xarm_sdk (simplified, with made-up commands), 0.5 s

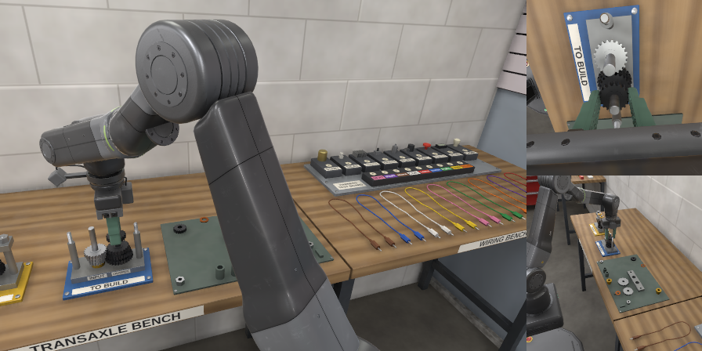R 551 251 92, 0 0 -100, 100 -3 0, 36. Base. Camera -138 215 564, 82 -36 -45, -38 -92 6
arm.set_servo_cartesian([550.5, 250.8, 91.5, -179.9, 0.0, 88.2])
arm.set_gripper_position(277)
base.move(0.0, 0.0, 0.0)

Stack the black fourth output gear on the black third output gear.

arm.set_servo_cartesian([550.3, 250.7, 72.7, -180.0, -0.1, 88.2])
arm.set_gripper_position(202)
base.move(-0.1, 0.2, 0.0)
